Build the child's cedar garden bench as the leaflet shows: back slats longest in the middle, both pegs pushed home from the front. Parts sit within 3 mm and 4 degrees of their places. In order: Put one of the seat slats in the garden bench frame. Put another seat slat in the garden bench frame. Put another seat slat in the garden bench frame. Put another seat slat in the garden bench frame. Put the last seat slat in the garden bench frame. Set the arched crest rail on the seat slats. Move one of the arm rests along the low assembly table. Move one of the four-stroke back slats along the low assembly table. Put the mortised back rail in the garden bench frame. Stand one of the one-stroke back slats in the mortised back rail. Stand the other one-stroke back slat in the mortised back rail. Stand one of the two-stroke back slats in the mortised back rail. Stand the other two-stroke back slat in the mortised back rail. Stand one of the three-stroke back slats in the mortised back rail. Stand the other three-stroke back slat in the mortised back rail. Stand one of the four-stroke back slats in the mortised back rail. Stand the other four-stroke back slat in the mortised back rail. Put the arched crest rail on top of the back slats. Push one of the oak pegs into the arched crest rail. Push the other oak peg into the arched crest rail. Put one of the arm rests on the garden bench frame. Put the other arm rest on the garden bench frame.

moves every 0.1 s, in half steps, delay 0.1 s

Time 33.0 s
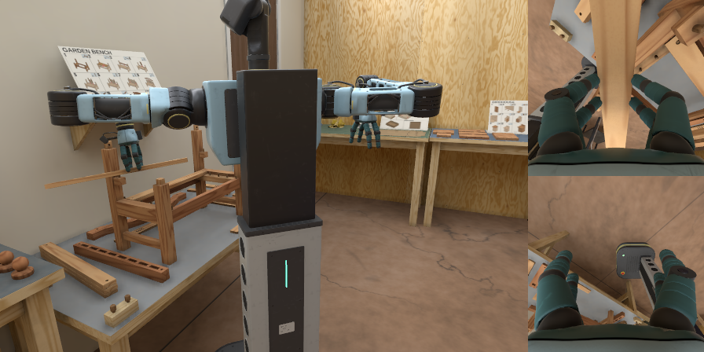C516 R595562571500600500528500404112t519434631i519566631m481566631r481434631e614518498 L382574541515598485475518595038t519526630i519472631m481472631r481527631e368517473

L603560631516454518500
L595552641515452516500e527610642
L586540649511450513500e542596654
L579530656507450512500
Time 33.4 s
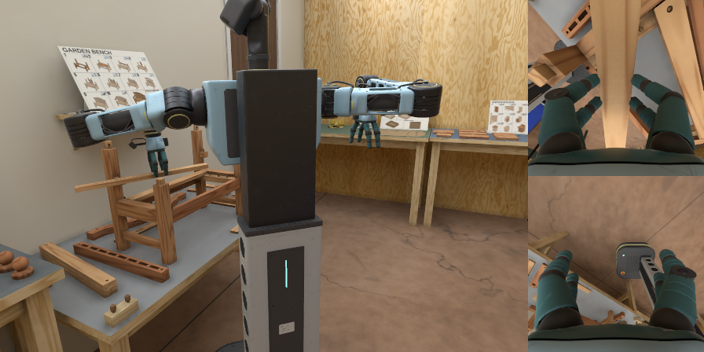C516 R594562571500600500528500404112t519434631i519566631m481566631r481434631e614518498 L397583560507600495452508587038t519526630i519472631m481472631r481527631e369534491

L572524660506448510500
L565520661504448507500
L561526660503448507500
L557534653503452507500
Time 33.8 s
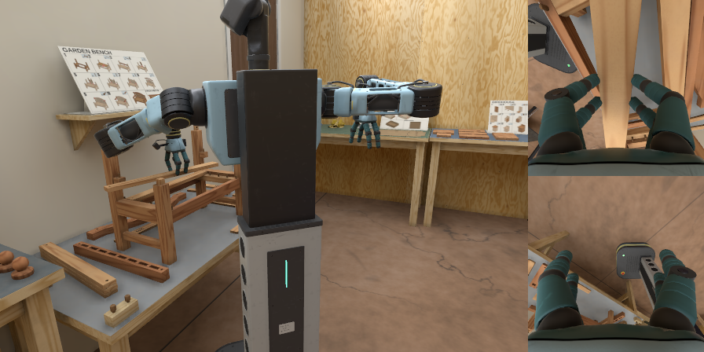C516 R595562571500600500528500404112t519434631i519566631m481566631r481434631e614518498 L408588584503600499430503571038t519526630i519472631m481472631r481527631e378545515

L549550633503458505500
L541562606503466505500
L527566570503476503500
L517562541503486503500
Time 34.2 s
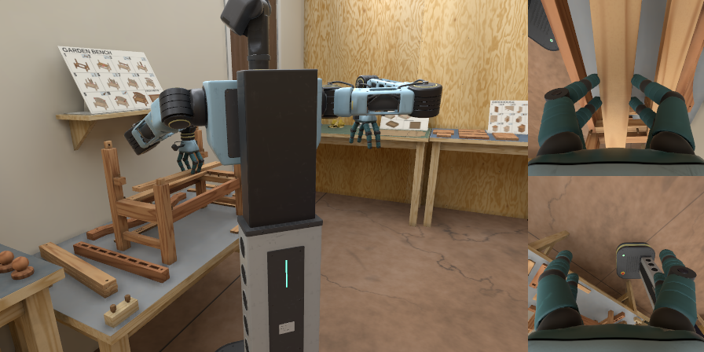C516 R595562572500600500528500404112t519434631i519566631m481566631r481434631e614518498 L416595606501600499415502553038t519526630i519472631m481472631r481527631e393547533

L508544518
hold
hold
hold
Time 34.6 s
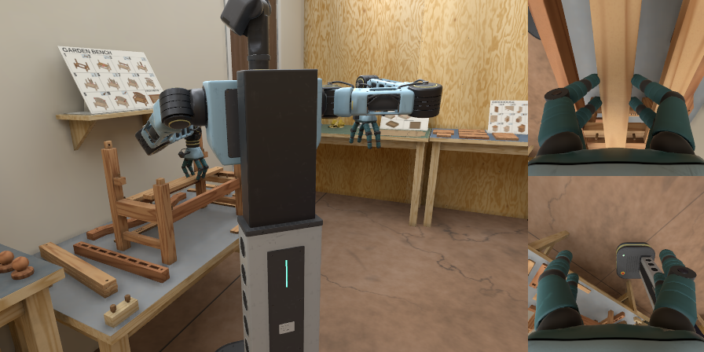C516 R595562571500600500528500404112t519434631i519566631m481566631r481434631e614518498 L418603611500600500412500548038t519526630i519472631m481472631r481527631e399548537

hold
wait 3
L497498495
hold
hold
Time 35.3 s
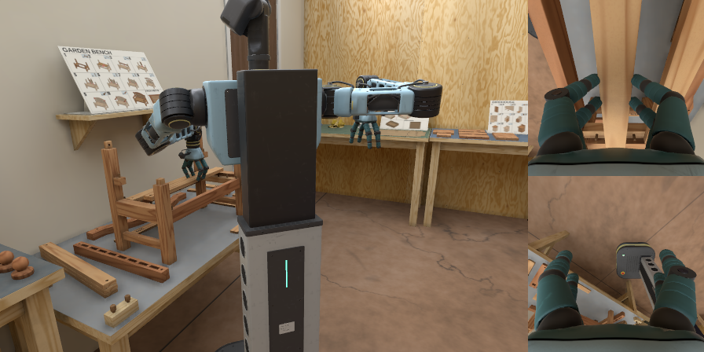C516 R595562571500600500528500404112t519434631i519566631m481566631r481434631e614518498 L418603612500600500412500548038t519526630i519472631m481472631r481527631e399548537

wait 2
L500500498498500500500
L500502498
L500506498
L499508498499500498500
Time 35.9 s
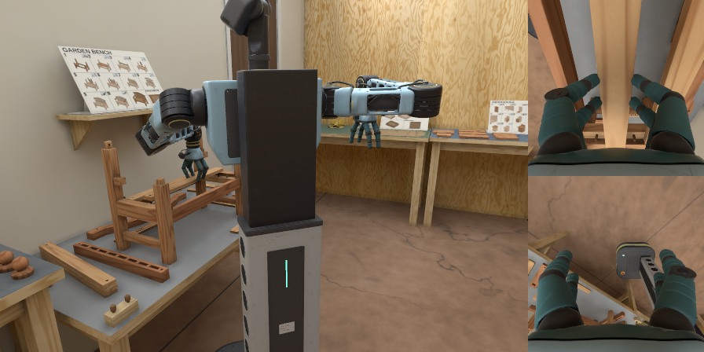C516 R595562571500600500528500404112t519434631i519566631m481566631r481434631e614518498 L418604611500600500412500548038t519526630i519472631m481472631r481527631e399548537

L499510498
L499512498
L499512498
L499514498
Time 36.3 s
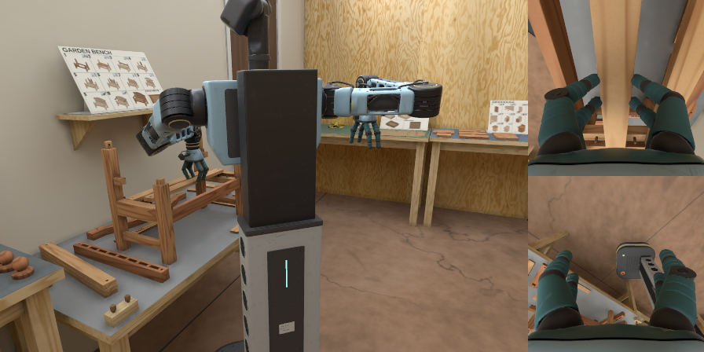C516 R595562571500600500528500404112t519434631i519566631m481566631r481434631e614518498 L418605611501600499412502548038t519526630i519472631m481472631r481527631e400549537

L499514498
L499514498
L499512498
L499512498t500475491i500539481
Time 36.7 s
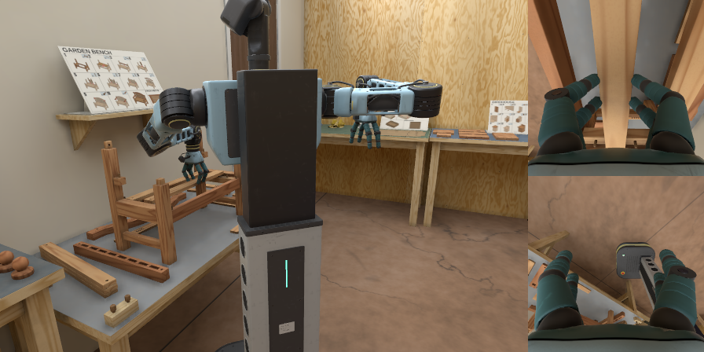C516 R595562571500600500528500404112t519434631i519566631m481566631r481434631e614518498 L418608611501600499412502548038t519526630i519472631m481472631r481527631e400549537

L499512498
L499512498
L499510498
hold
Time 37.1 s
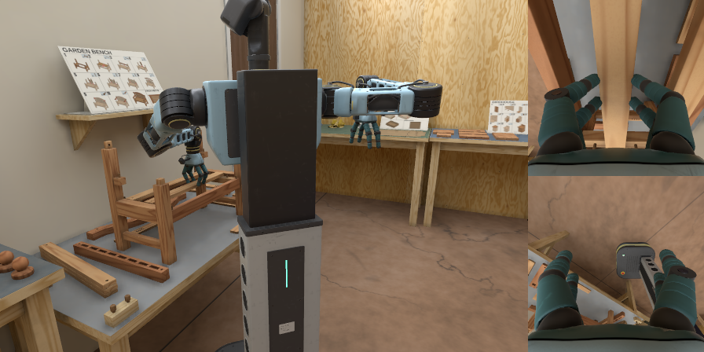C516 R595562571500600500528500404112t519434631i519566631m481566631r481434631e614518498 L418610611502600499412502548038t519526630i519472631m481472631r481527631e401550537

hold
hold
L499498498
hold
hold
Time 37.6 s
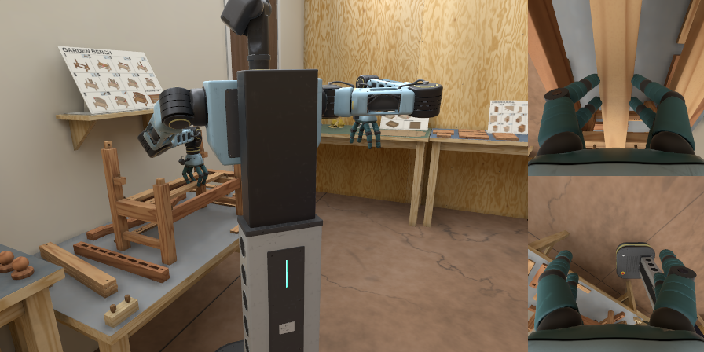C516 R595562571500600500528500404112t519434631i519566631m481566631r481434631e614518498 L418610611501600499412501548038t519526630i519472631m481472631r481527631e401550537

hold
L499500498t500479493i500535485m500534485r500468486
Lt500491498i500515496m500515496r500486496
Lt500501500i500499500m500499500r500501500
Lt500503500i500497500m500497500r500503500
Lt500504500i500496500m500496500r500504500
Lt500507500i500494500m500494500r500507500
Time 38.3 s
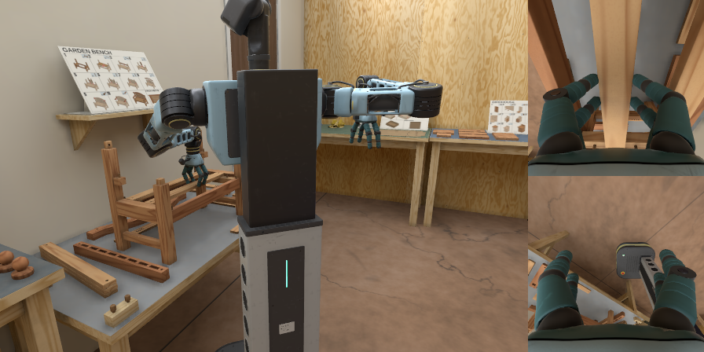C516 R595562571500600500528500404112t519434631i519566631m481566631r481434631e614518498 L418610611501600499412502548043t519529631i519470631m481470631r481529631e401550537

Li500494500m500494500
Li500497500m500497500
hold
L500482498
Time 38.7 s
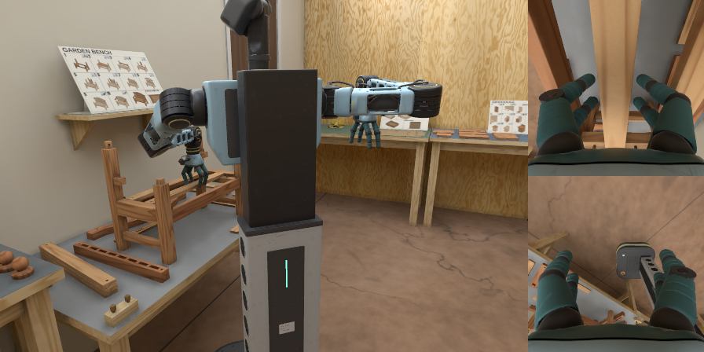C516 R595562571500600500528500404112t519434631i519566631m481566631r481434631e614518498 L418610611501600499412502548055t519535631i519464631m481464631r481535631e401550537

L499460496
L491436486500506500500
L478422470500512500500
L455436436500528498500
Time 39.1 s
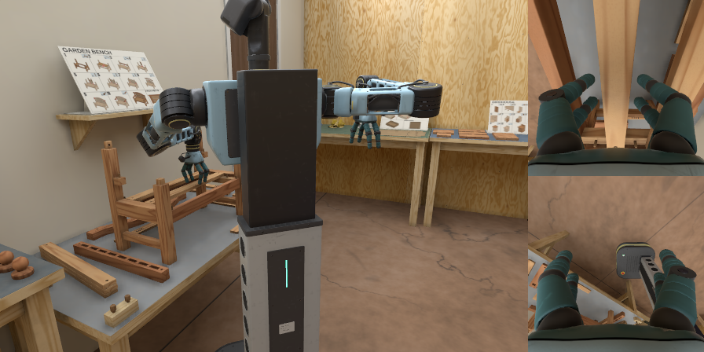C516 R595562571500600500528500404112t519434631i519566631m481566631r481434631e614518498 L418606611501600499412502548055t519535631i519464631m481464631r481535631e399549537

L432464404500542498500
L416492376501556496500
L410508358501564496500
L412510348501568496500
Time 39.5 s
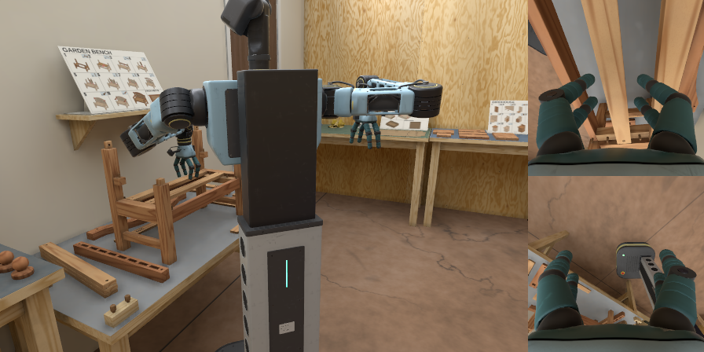C516 R595562571500600500528500404112t519434631i519566631m481566631r481434631e614518498 L410598600502600500422501563055t519535631i519464631m481464631r481535631e387548526

L417506343501572496500
L422498340501574494500
L426490339499574494500
L426488339497574493500
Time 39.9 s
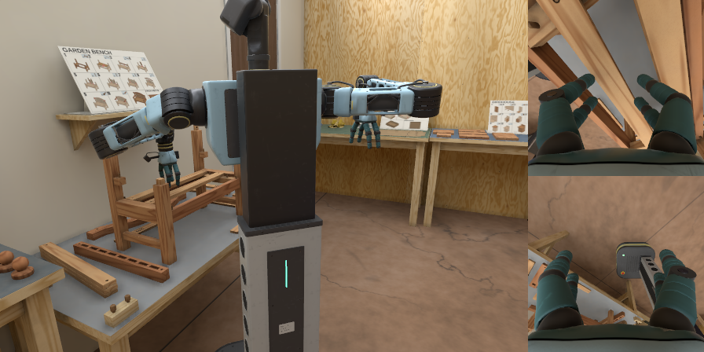C516 R595562571500600500528500404112t519434631i519566631m481566631r481434631e614518498 L398600580503600501446501584055t519535631i519464631m481464631r481535631e373543503

L422490342495572495500
L412496348491570494500
L404502355489566495500
L396516365489562495500
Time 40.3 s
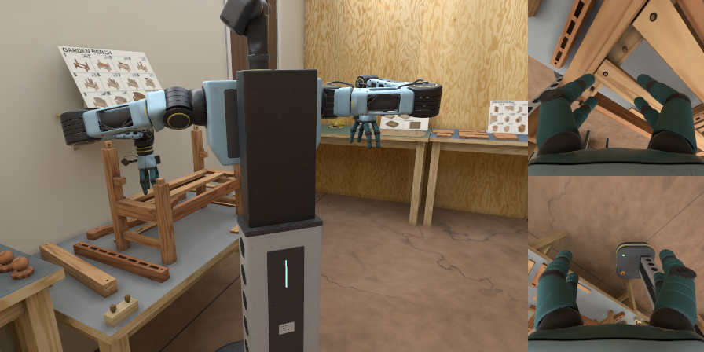C516 R595562571500600500528500404112t519434631i519566631m481566631r481434631e614518498 L385598553506600498486502599055t519535631i519464631m481464631r481535631e368528481

L390532374492558498500
L385550385496554501500
L381566394501550502500
L381578403505546503500
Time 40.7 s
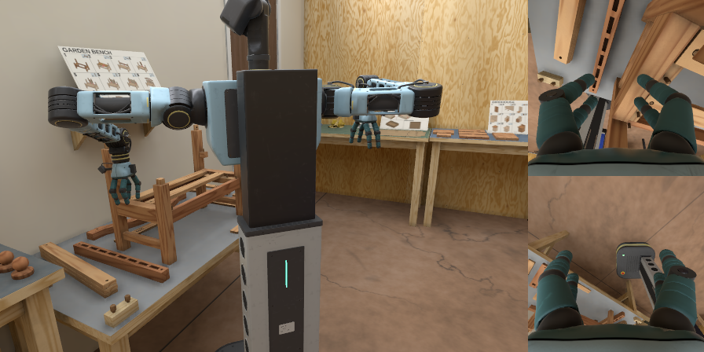C516 R595562571500600500528500404112t519434631i519566631m481566631r481434631e614518498 L368602534506599492518507598055t519535631i519464631m481464631r481535631e369515469

L379588410507544504500
L382596417509542506500
L387602422511540507500
L399602431511536507500
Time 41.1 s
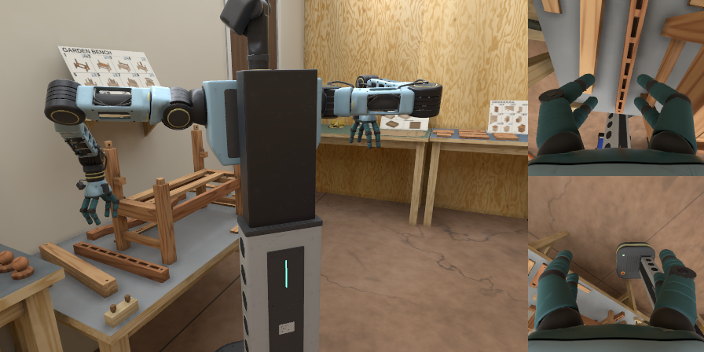C516 R595562571500600500528500404112t519434631i519566631m481566631r481434631e614518498 L350615520504600494541504591055t519535631i519464631m481464631r481535631e370513468

L415600441509532506500
L438592457507524506500
L459580472
L479556485503508505500
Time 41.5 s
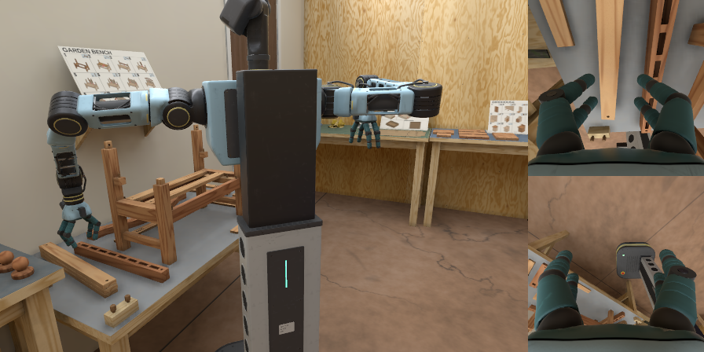C516 R594562571500600500528500404112t519434631i519566631m481566631r481434631e614518498 L336631510502600498557500582055t519535631i519464631m481464631r481535631e369521471

hold
hold
hold
hold
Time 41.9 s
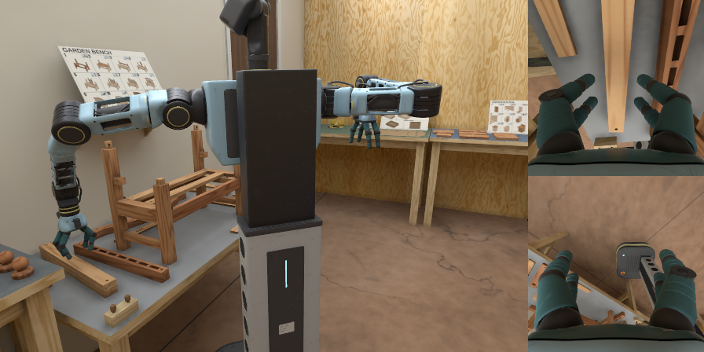C516 R594562571500600500528500404112t519434631i519566631m481566631r481434631e614518498 L333638509500600500559500580055t519535631i519464631m481464631r481535631e369526473

hold
hold
L501500502
hold
L503500503
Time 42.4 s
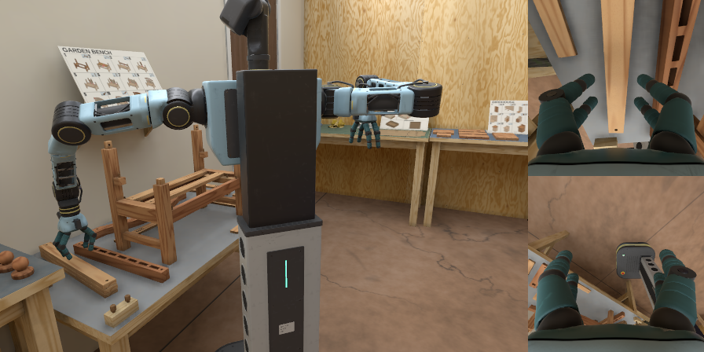C516 R594562571500600500528500404112t519434631i519566631m481566631r481434631e614518498 L333638509500600500559500580055t519535631i519464631m481464631r481535631e369526473

hold
hold
hold
L500524502t500503500i500498500m500497500r500503500
L499546504
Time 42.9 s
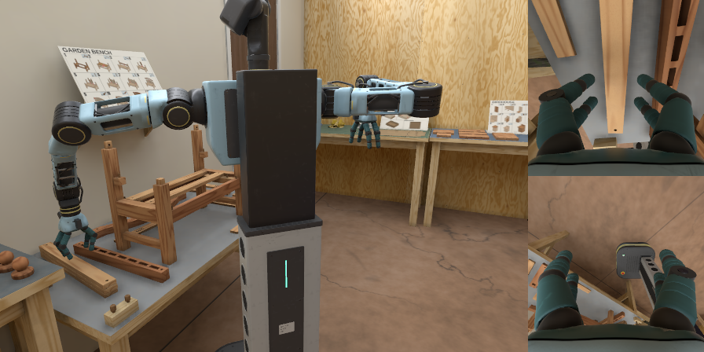C516 R594562571500600500528500404112t519434631i519566631m481566631r481434631e614518498 L333638509500600500559500580055t519535631i519464631m481464631r481535631e369526473

L499562504
L498562501500500500500m500499500
L500554500i500499500
L500546500
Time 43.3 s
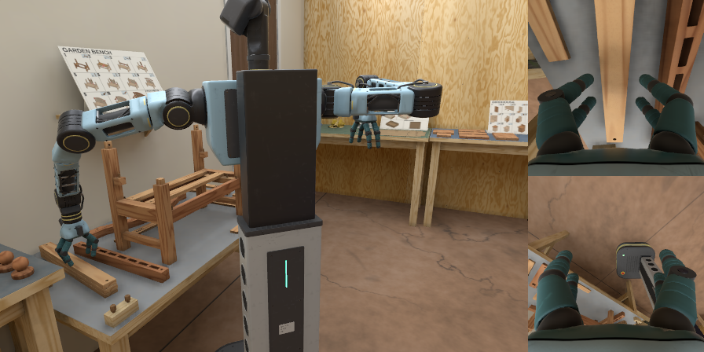C516 R594562571500600500528500404112t519434631i519566631m481566631r481434631e614518498 L333646510500600500559500580059t519538631i519463631m481462631r481538631e369533476

L502530500
hold
hold
hold
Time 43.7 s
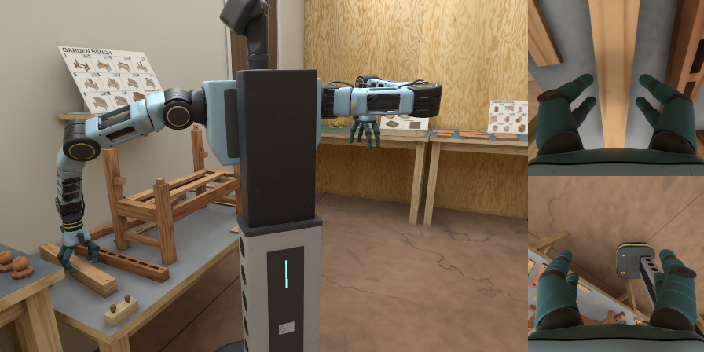C516 R594562571500600500528500404112t519434631i519566631m481566631r481434631e614518498 L333652510500600500559500580060t519538631i519462631m481462631r481538631e370538478

L500500498
hold
Lt500494500i500506500m500506500r500494500
Lt500488500i500512500m500512500r500488500
Lt500488500i500512500m500512500r500488500
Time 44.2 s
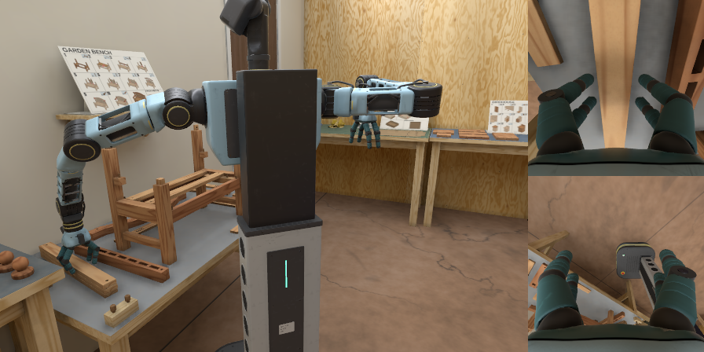C516 R594562571500600500528500404112t519434631i519566631m481566631r481434631e614518498 L333652510500600500559500580055t519535631i519465631m481464631r481536631e370538478

Lt500488500i500512500m500512500r500488500
Lt500496499i500508498m500507498r500493499
Lt500486496i500523493m500522493r500479494
Lt500477491i500537483m500536484r500465485
Lt500475490i500539481m500539482r500462482
L500494500
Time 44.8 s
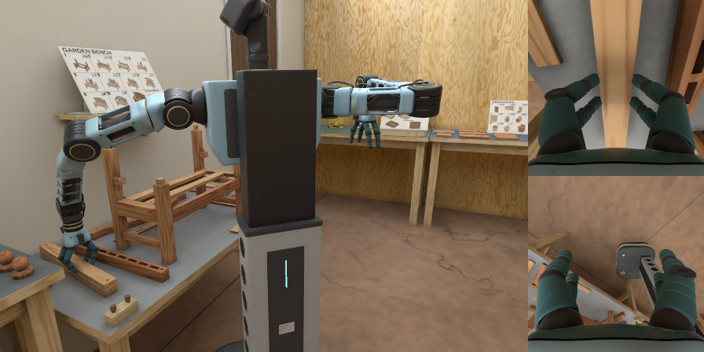C516 R594562571500600500528500404112t519434631i519566631m481566631r481434631e614518498 L333652510500600500559500580039t519527630i519472631m481472631r481527631e370539478

L500474500r500463483
L502448500
L504420501498496500500
L509398504495492497500
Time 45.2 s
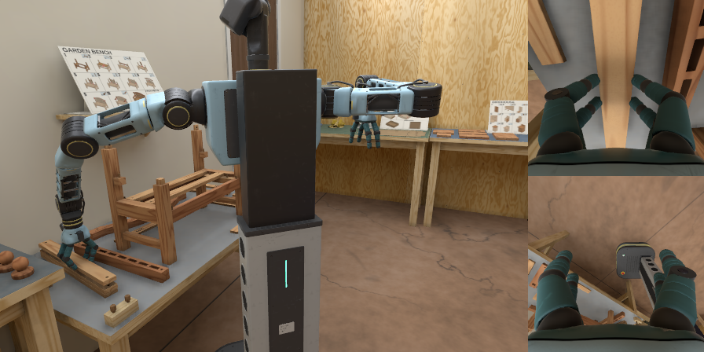C516 R594562571500600500528500404112t519434631i519566631m481566631r481434631e614518498 L333649510500600500559500580038t519527630i519472631m481472631r481527631e370536477

L518374510489484495500
L525354516483474492500
L532340522478468491500
L538334523474462490500
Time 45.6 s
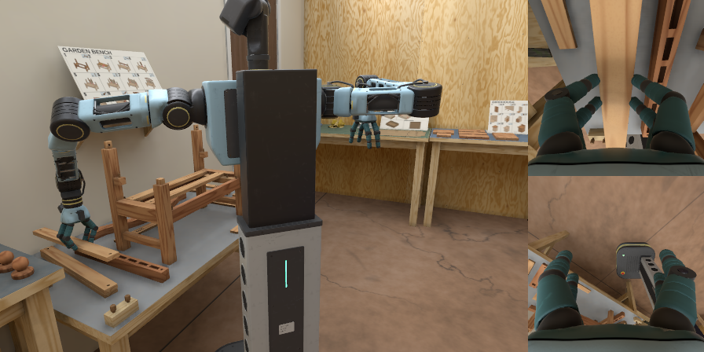C516 R594562571500600500528500404112t519434631i519566631m481566631r481434631e614518498 L335629511502600494552504585038t519527630i519472631m481472631r481527631e369523472

L541334526472460489500
L543338528470458489500
L549342536472456489500e505484489
L556348542473456492500
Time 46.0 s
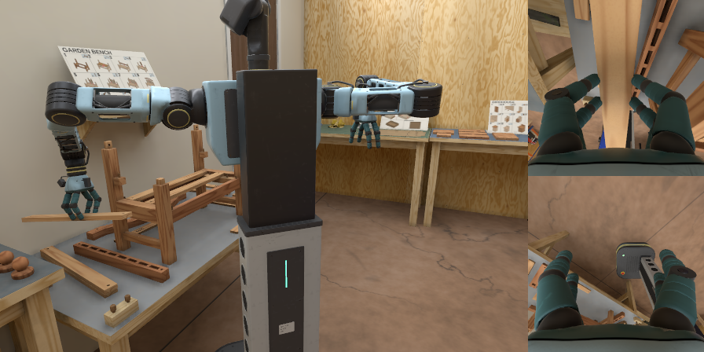C516 R594562571500600500528500404112t519434631i519566631m481566631r481434631e614518498 L341607515509598483536513592038t519527630i519472631m481472631r481527631e370513468

L568356553479454495500
L582368564482452498500
L597390578491452504500
L610412591498452510500
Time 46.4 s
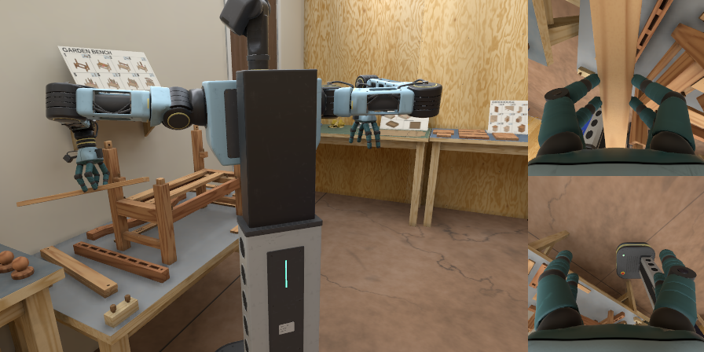C516 R594562571500600500528500404112t519434631i519566631m481566631r481434631e614518498 L352583524517595475510524597038t519527630i519472631m481472631r481527631e370513468

L620442602505452513500
L627466607510454517500
L630492610513454515500
L633512609513452513500
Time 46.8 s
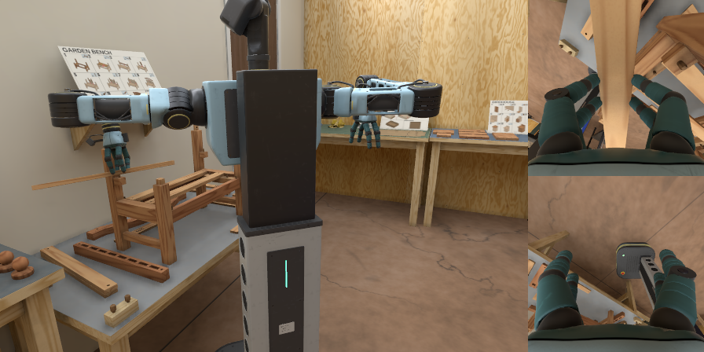C516 R594562571500600500528500404112t519434631i519566631m481566631r481434631e614518498 L370574539515597481484521596038t519527630i519472631m481472631r481527631e368517473

L632536605512452509500
L629556598511450505500
L625570599510450500500e512576591
L620572604508450500500e522580600
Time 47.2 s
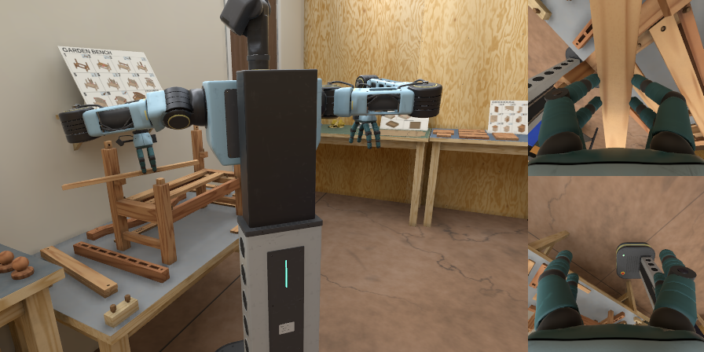C516 R594562571500600500528500404112t519434631i519566631m481566631r481434631e614518498 L389580555513599490459515590038t519527630i519472631m481472631r481527631e368528484

L613564616508450502500
L606552629506450508500
L597536640504450511500
L591524646503450515500
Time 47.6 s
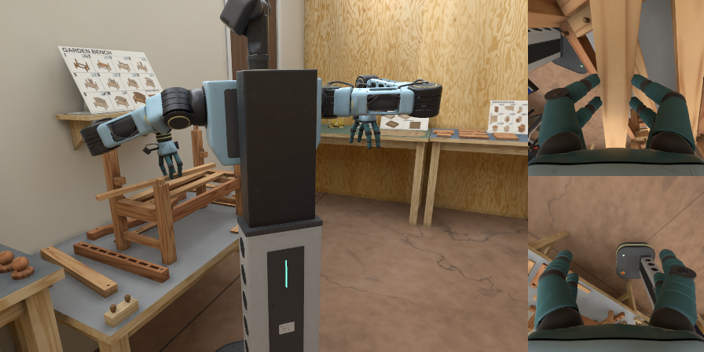C516 R594562571500600500528500404112t519434631i519566631m481566631r481434631e614518498 L406590573513599496437511577038t519527630i519472631m481472631r481527631e372541501

L589518648502452517500
L588522644502454519500
L585534620502460517500
L579548592503468515500
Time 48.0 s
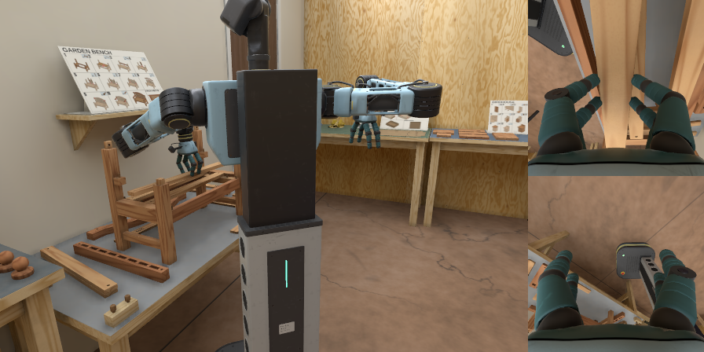C516 R595562571500600500528500404112t519434631i519566631m481566631r481434631e614518498 L419593596506600498419506558038t519527630i519472631m481472631r481527631e385547524

L563554554504478511500
L547552525
L529538507
hold
